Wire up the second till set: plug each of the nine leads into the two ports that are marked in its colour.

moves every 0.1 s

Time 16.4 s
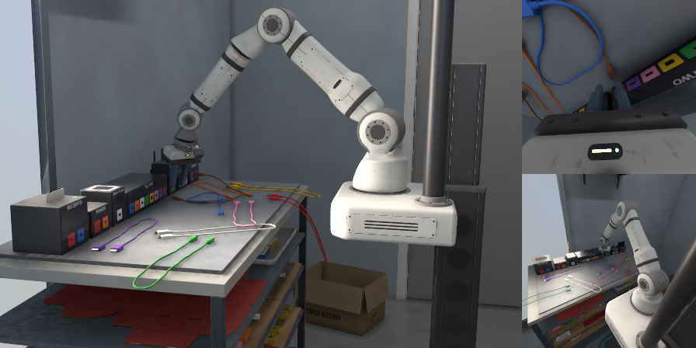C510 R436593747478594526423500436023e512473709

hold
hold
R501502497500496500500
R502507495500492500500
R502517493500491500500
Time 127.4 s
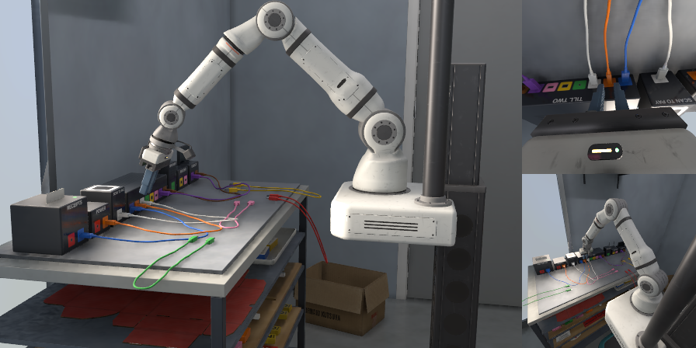C510 R421586697465593508477500403017e509471688

R527460510500514500512
R539477518500523500500
R547495524500531500500
R552506527499535499500
R553507528499535499500
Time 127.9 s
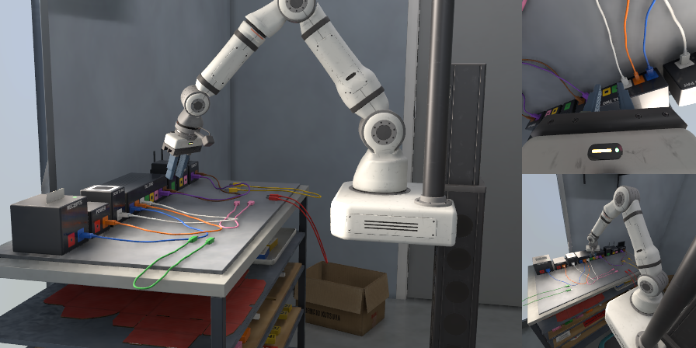C510 R442579707473594522436500423029e523459689

R554507528500535499500
R554506528500536500500
R553507528500536500500
R553507528499536499500
R553508528499535499500
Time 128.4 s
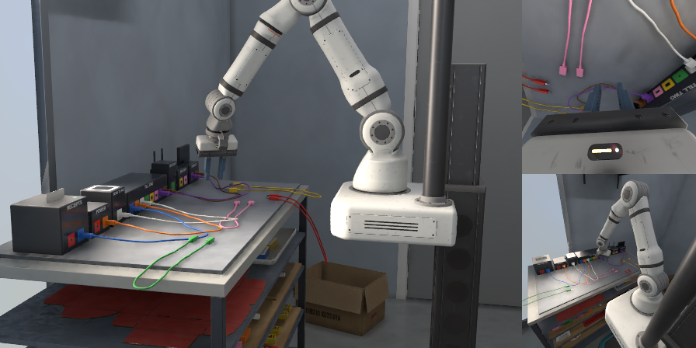C510 R469582721491594533403500474029e531455692

R550510526500533500500
R539518520500526500500
R525524512500517499500
R511522506500508499500
R503514502
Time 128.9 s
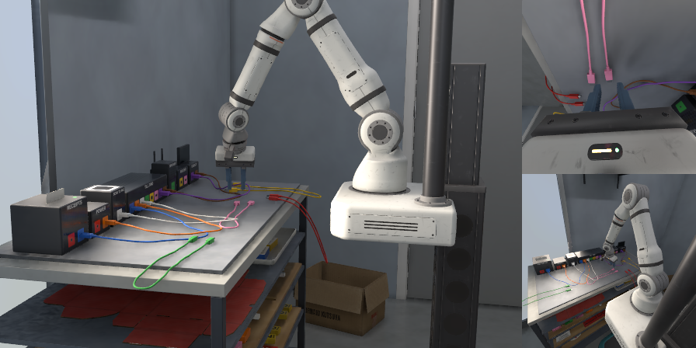C510 R483591728503594534400500507029e529456697

R501507500
R500504499
hold
hold
hold
R500505501
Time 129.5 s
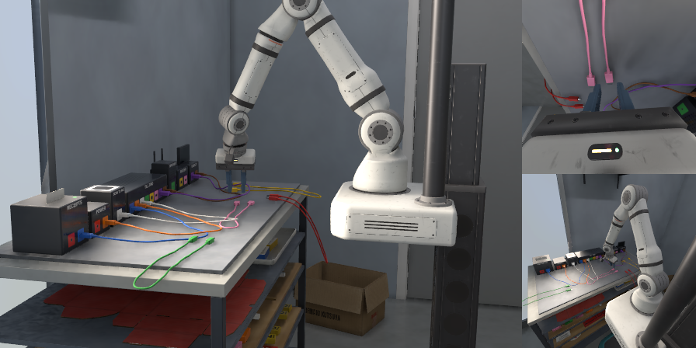C510 R483593728502594534400500506029e528457697

R500511502500499500500
R499519502500498500500
R499523502
R500521501500499500500
R500514501
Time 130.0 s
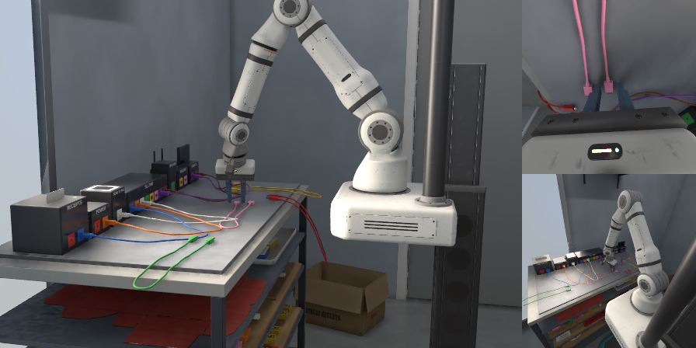C510 R483601729502594534400500504029e521462699

R500506500
hold
R500502500500500500471
hold
hold
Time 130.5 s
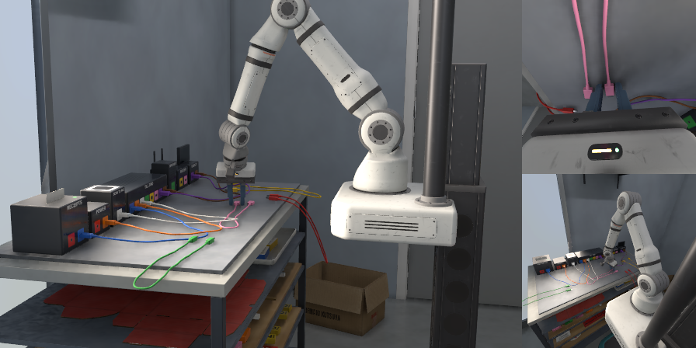C510 R483603729502594535400501504018e520463699

hold
hold
hold
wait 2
R498495501
R498486501
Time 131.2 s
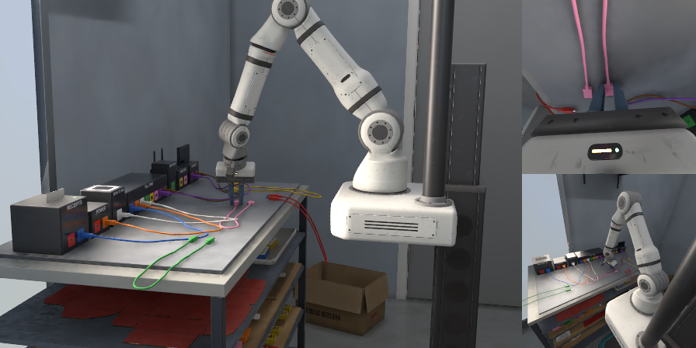C510 R483602729502594535400500504016e520463699

R500470500
R501456500
R498446500500497500500
R493446500500493500500
R482461499500482500500
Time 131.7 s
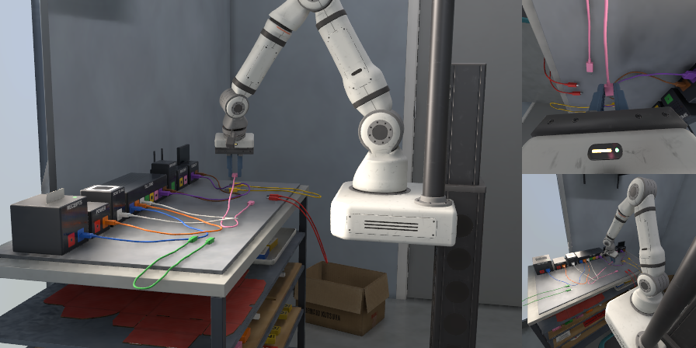C510 R481579729499594534400500497016e536452695

R472481499500471500500
R464495500501464500500
R463499500501463500500
R465499499501463500500
R465500499501463501500
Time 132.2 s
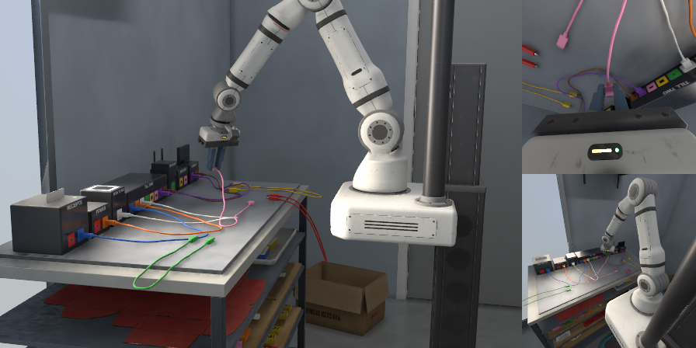C510 R464576729480594528420501441016e537452696

R465500499501463501500
R465500499500464500500
R465503499500465500500
R464508500501466501500
R465522501501473501500
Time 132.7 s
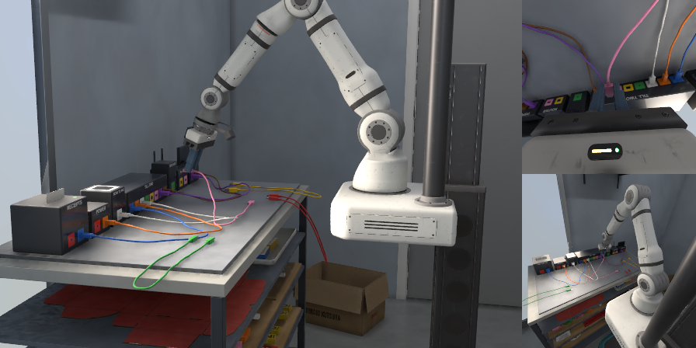C510 R446579728466593512467500406016e529457701

R466537503500482500500
R473543504500491500500
R479539504
R488526502
R493516501
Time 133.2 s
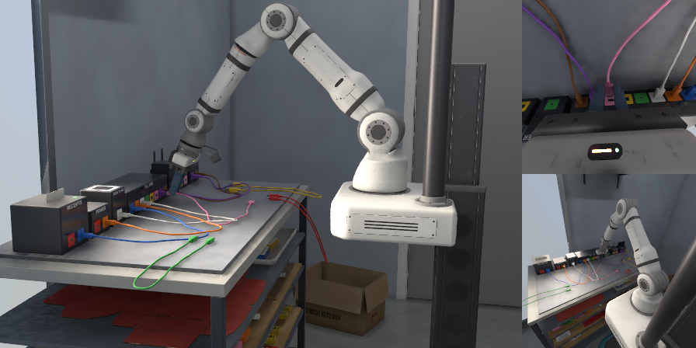C510 R435596730465593508478500402016e514470706

R497508501
R499503501
R500501500
hold
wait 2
R496500501
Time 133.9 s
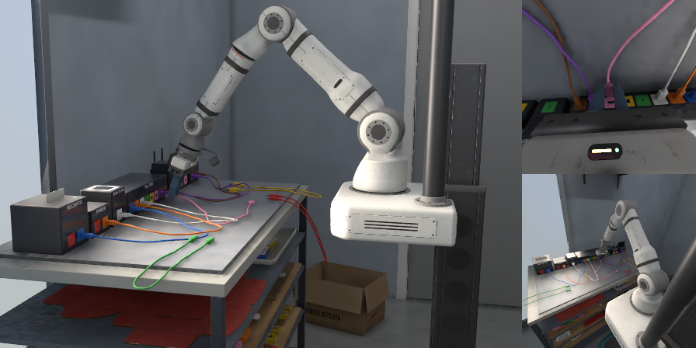C510 R434598730465593508478500402016e512472707

R492500502
R489500502
R489499502
R489499502
R489500502
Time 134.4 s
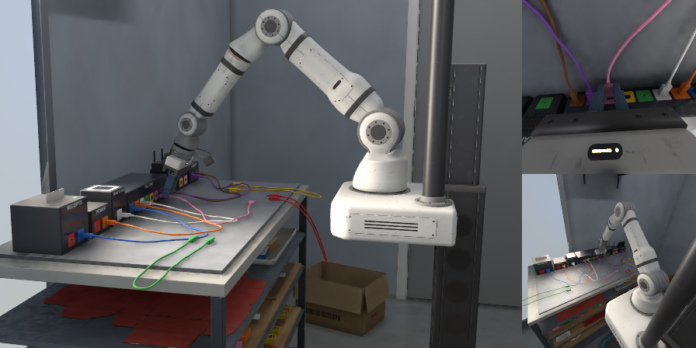C510 R429598731465593508478500402016e510474707

R490501502500500501500
R489500503500500502500
R487501503501499503500
R486501503
R486501503501500503500
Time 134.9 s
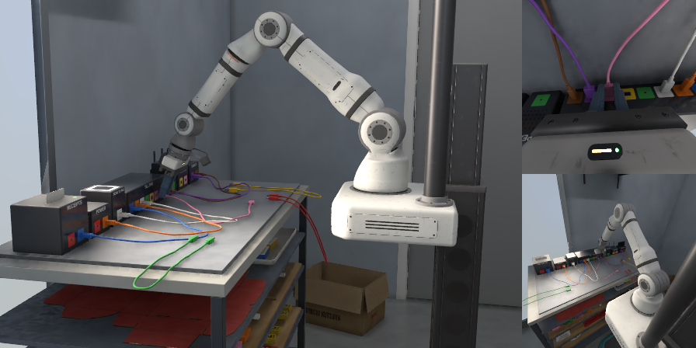C510 R427598732464593508479500402016e508476708

hold
hold
R493501502
R496501501500500502500
R499500500500500501500
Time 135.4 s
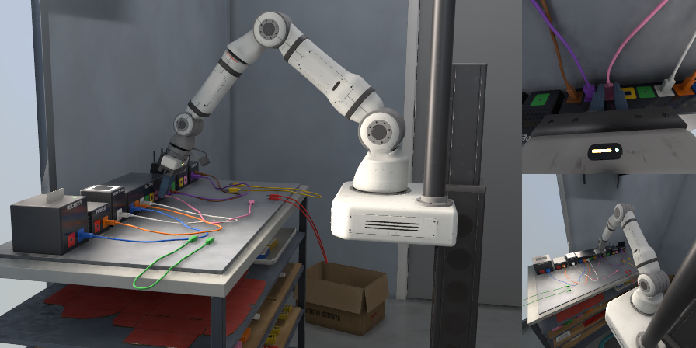C510 R427598732464593508478500402016e508476708

R501500500500500500500
R502500500
hold
R503500499500500499500
hold
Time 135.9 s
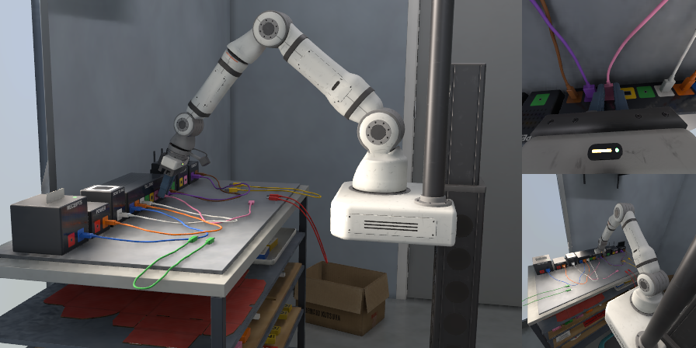C510 R427598732464593508478500402016e509475708

hold
R501500500
R500500500500500499510
R500500500500500499507
hold
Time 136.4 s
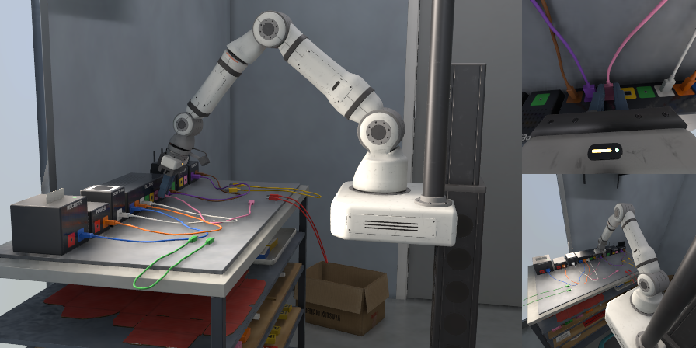C510 R427598732465593508478500402016e509476707

hold
R500500500
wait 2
R501494500
R502486500
R504473499
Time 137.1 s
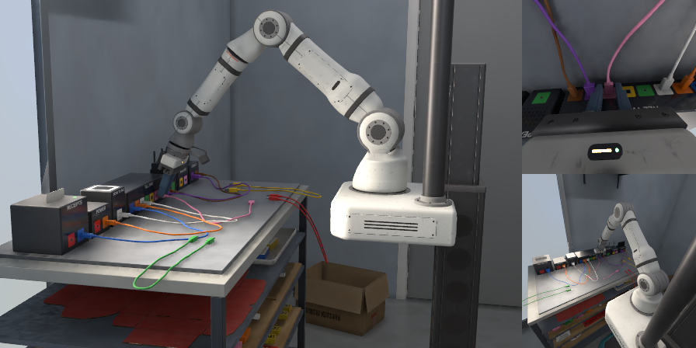C510 R427596732465593508478500402023e510474707

R507463499500501500500
R515456499500505500500
R525459499500511500506
R539475499500520500500
R550493500499528500500
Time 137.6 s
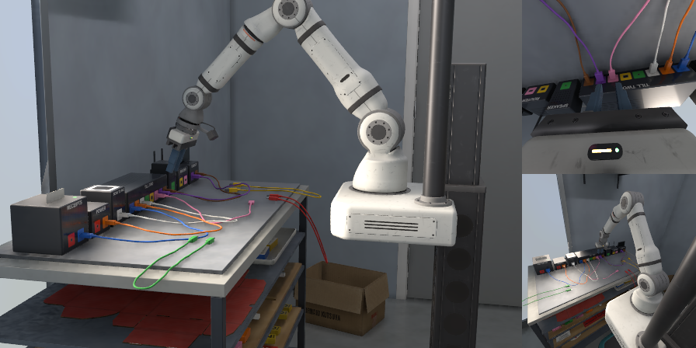C510 R437578731467593513464500407028e523461703

R556505501499532499500
R557507501499534499500
R557507500500534499500
R557507500500534500500
R557507501499534500500
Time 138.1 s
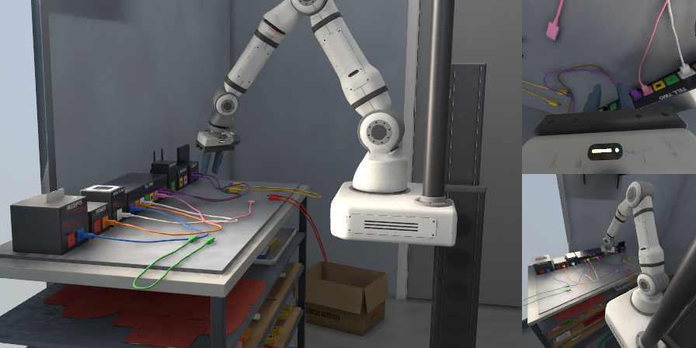C510 R465580731479594529420500440029e534454698

R558508501499534500500
R557510501499534499500
R552512500500532499500
R538519500500523499500
R522523500500513500500
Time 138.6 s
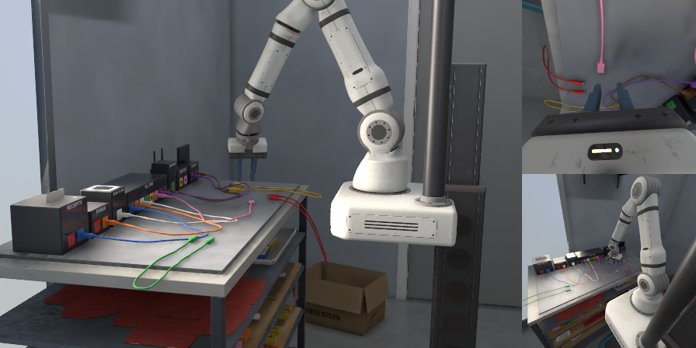C510 R491586732496594535401500489029e539451697

R510520500499506500500
R503513500
R501507500
hold
hold
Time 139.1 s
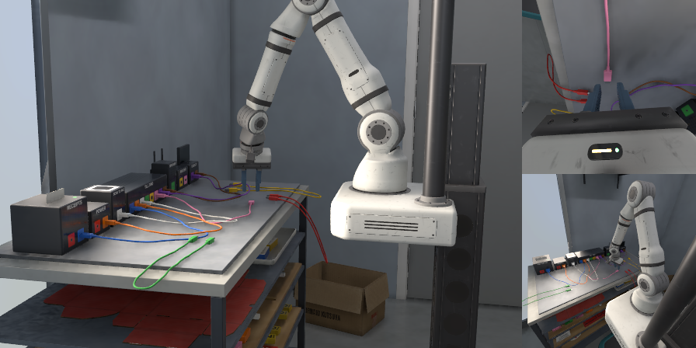C510 R493593732498594534400500494029e534454699

R500500500
hold
hold
R500504500500504500500
R501510500500507500500
R501519500500509500500
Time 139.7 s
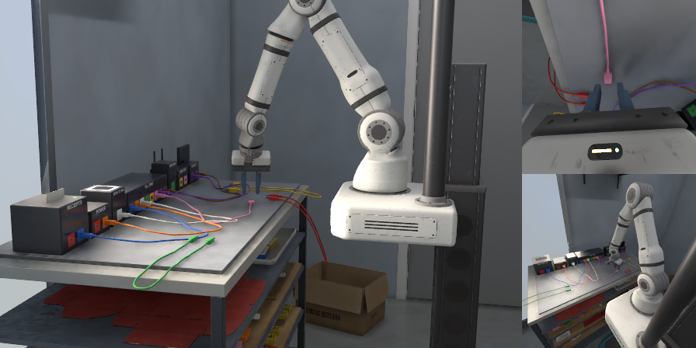C510 R494595732500594534400500500029e532455700

R501524501500509500500
R501522500500506500500
R500515500500503500500
hold
R500502500
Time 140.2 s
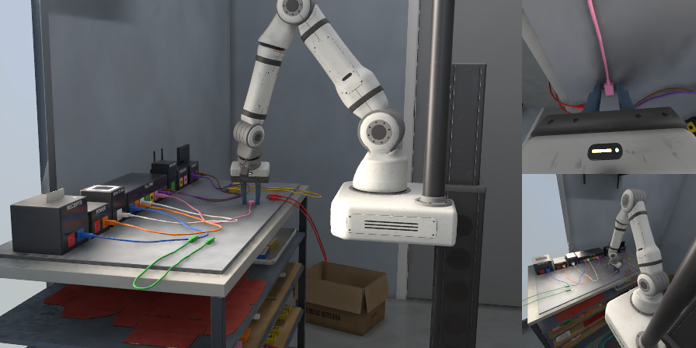C510 R494602732503594534400500508029e524460702

hold
R500502500500499500471
hold
hold
R500502500
hold
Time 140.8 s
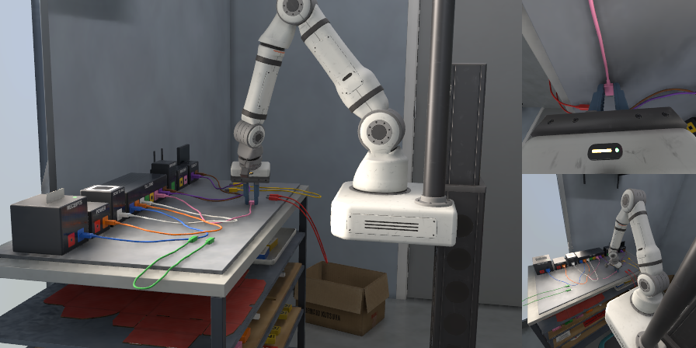C510 R494602732503594534400501507016e524460702

hold
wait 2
R499496501
R499488501
R500472500
R501459500
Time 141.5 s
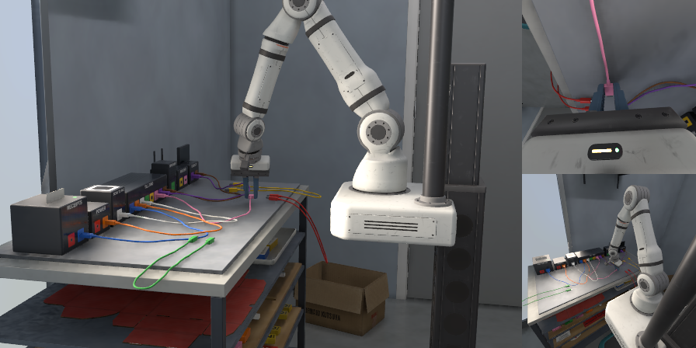C510 R494595732503594534400500507016e528457701

R499448502500499500500
R496447507500496500500
R487460522500486500500
R479477538501475500500
R472492550501468499500
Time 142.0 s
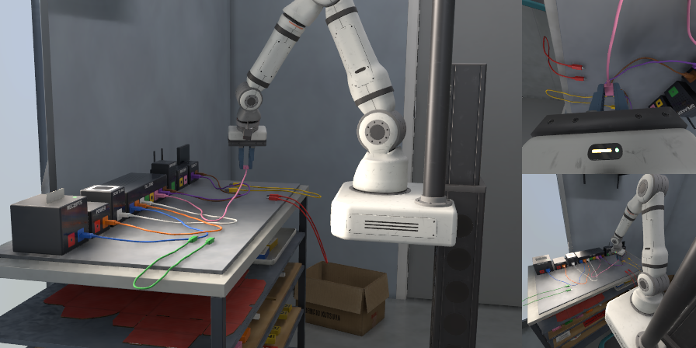C510 R488577742494594534401500484016e545449698

R471497551501467500500
R472499548501468500500
R474499546502469501500
R475500544502471500500
R476500542501472500500
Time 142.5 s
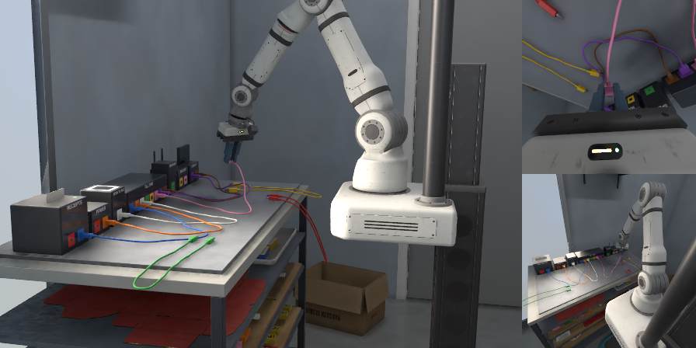C510 R475576766478594527423500436016e541453711

R476500541501472500500
R476500543501471500500
R475500544501470500500
R472506544500470501500
R470514542500471501500
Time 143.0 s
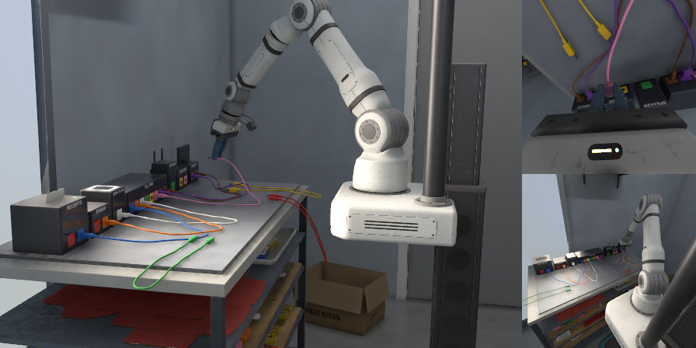C510 R462578787467594513463499407016e535463727

R470528533501479501500
R472539521501488500500
R477541510501495500500
R483534504
R490523501
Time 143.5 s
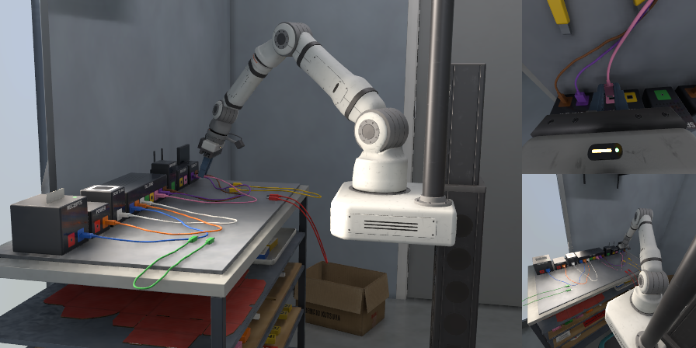C510 R450595796465593508478500402016e523481740

R494513500
R497506500
R498503500
hold
hold
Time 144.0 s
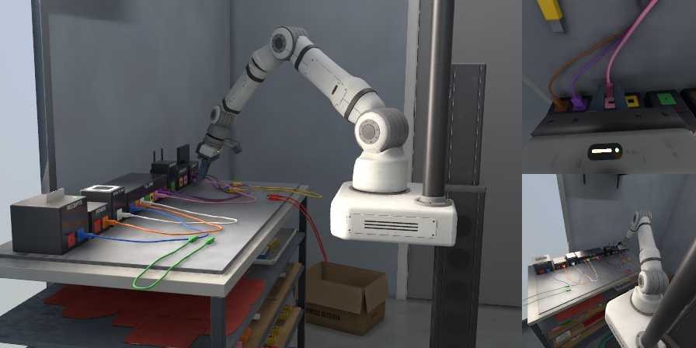C510 R449598796465593508478500402016e521484741

hold
R497500500
R492500501
R489500501
R489499502
R489499502
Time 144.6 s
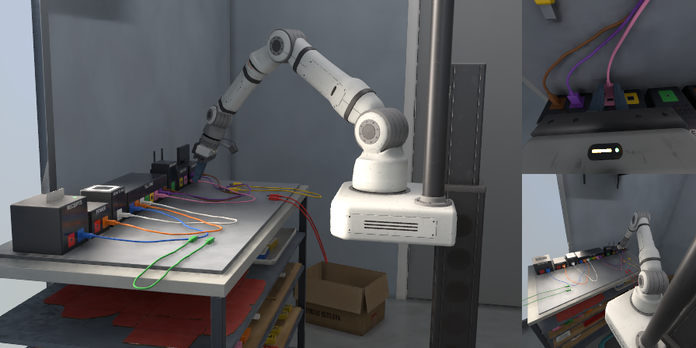C510 R445598796465593508478500402016e519486741

R489500502
R489500502500500501500
R490500502500500502500
R488500503
R488500503501500503500
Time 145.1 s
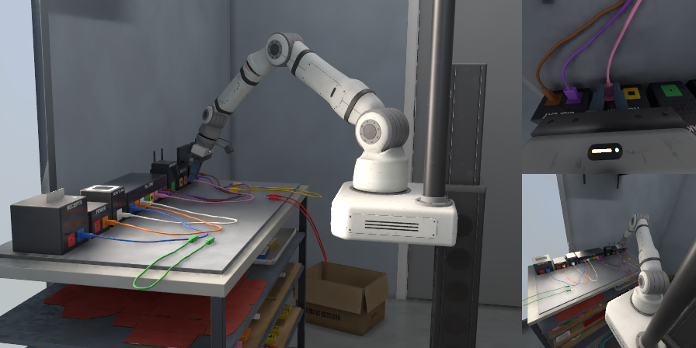C510 R441598797464593508478500402016e518489742

R490500502
hold
hold
R494500501501500502500
R497500500501500501500
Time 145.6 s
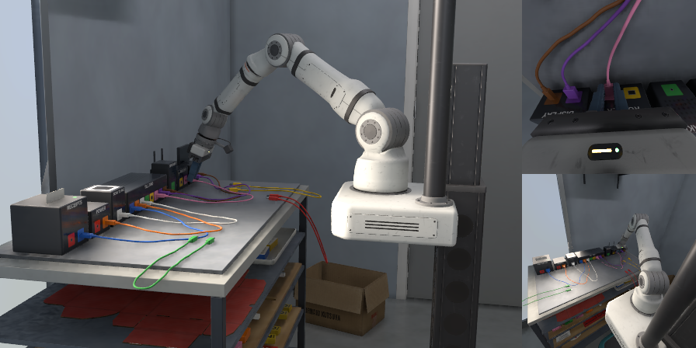C510 R441598797465593508478500402016e517489742

R499500500
R501500500500500500500
R502500499
R503500499
hold
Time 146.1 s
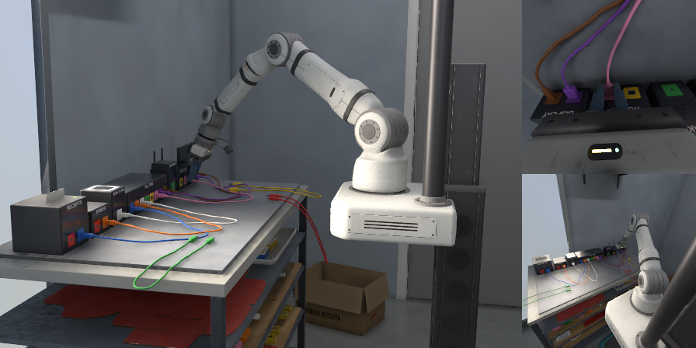C510 R441598797464593508478500402016e518488742

R503500499500500499500
hold
hold
R502500499
R500500500499500499510
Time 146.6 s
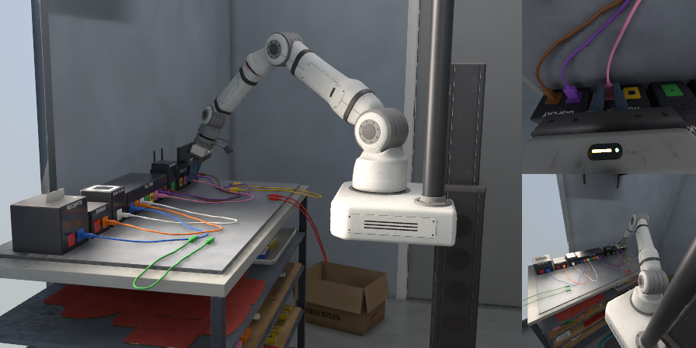C510 R441598797464593509478501402016e518488741

R500500500499500499507
hold
hold
hold
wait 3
R501494499
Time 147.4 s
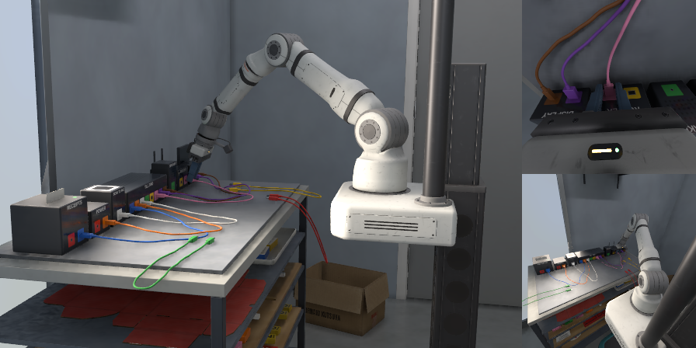C510 R441598797465593508478500402023e518489742

R502486499
R504472499
R507462499
R515455498
R525457495500501500504
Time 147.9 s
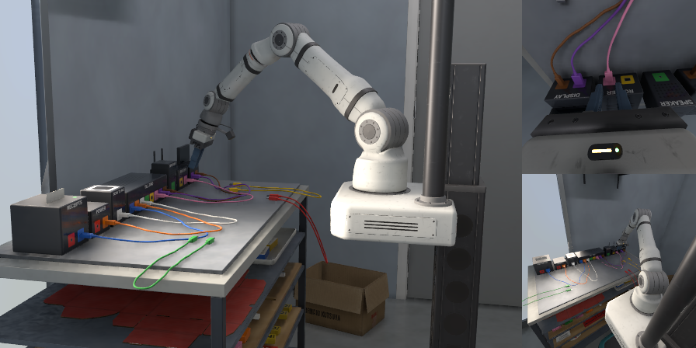C510 R444584796465593508478500402023e523480738

R539471494
R550488492500501499500
R556500491500501498500
R556504491500502499500
R548517492
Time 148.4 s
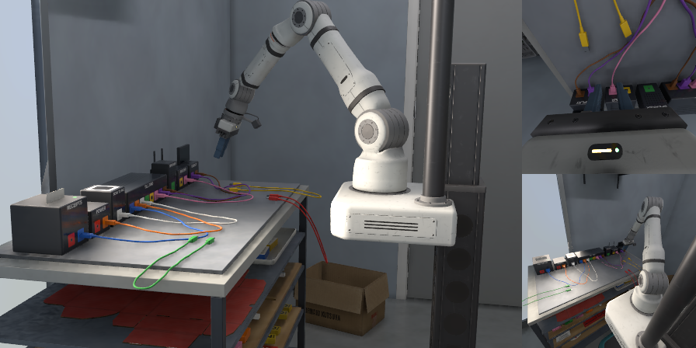C510 R468577792466594509476501403027e537465732

R537531495499501499500
R521537497
R508531499
R502521499
R500512500
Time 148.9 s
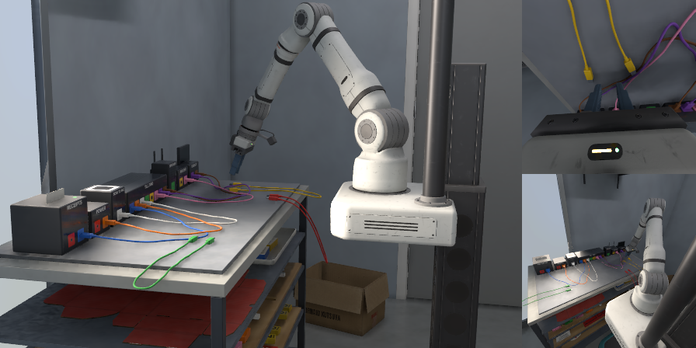C510 R478591791467594509475500403027e538468737

R500506500
R500502500
hold
hold
R500494500
R500487499500499500500
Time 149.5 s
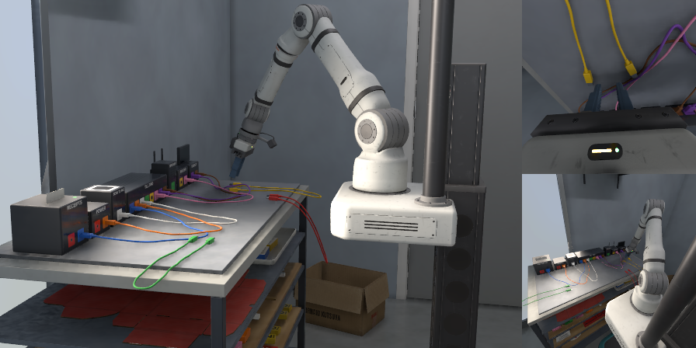C510 R478592791467594509475500403027e537468737

R500479492500492500500
R501477485500483500500
R501485477500474500500
R502497474500470500500
R501512478500475500500
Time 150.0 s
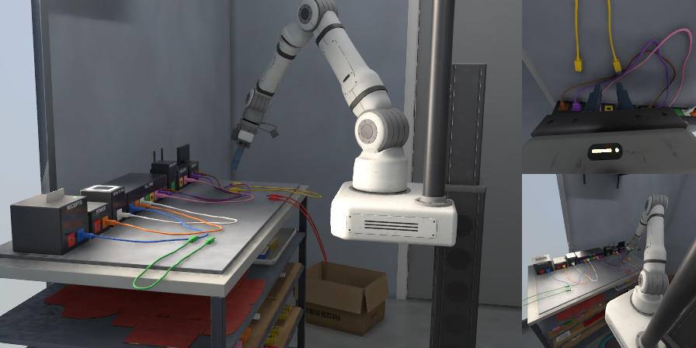C510 R478585783466594498506500400027e540464733

R501521485500484500500
R501521493500492500500
R500514498
R500507500
hold
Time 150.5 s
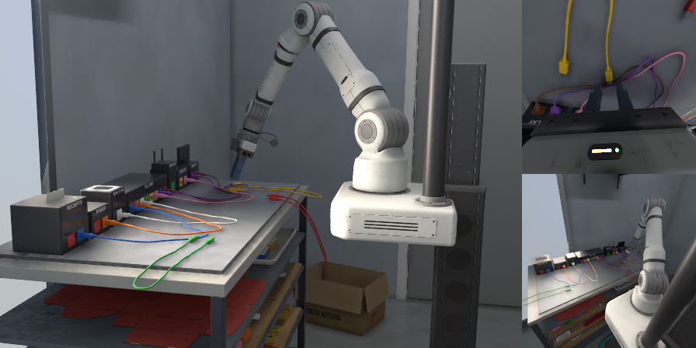C510 R478592779466594493521500402027e538467736

hold
hold
R501506500
R501512500
R501520500500499500500
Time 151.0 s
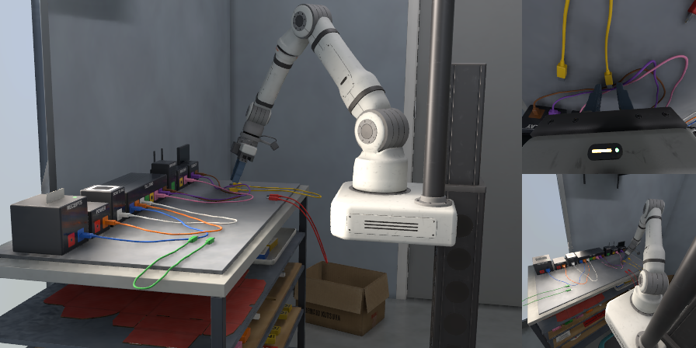C510 R479596779466594493521500402027e537468737

R501523501
R501521500
R500514500
R500506500
R500502500
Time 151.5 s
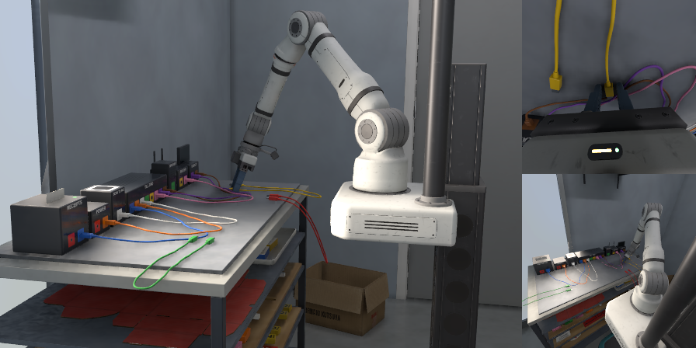C510 R479603779466594493522500402027e534473741

hold
R500502500500500499473
hold
hold
hold
hold
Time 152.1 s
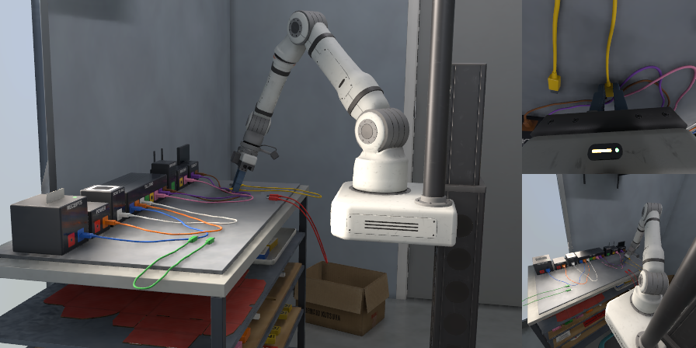C510 R479603778467594492522499402014e534473740

hold
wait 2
R499496502
R499487502
R500472501
R500458499
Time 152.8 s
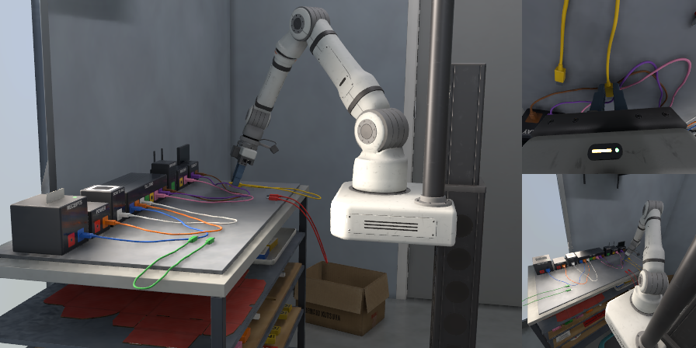C510 R479596779467594493522500402014e536470738

R498448500500501501500
R492446501500504501500
R475459504500514500500
R457478507499524500500
R446501509499528501500
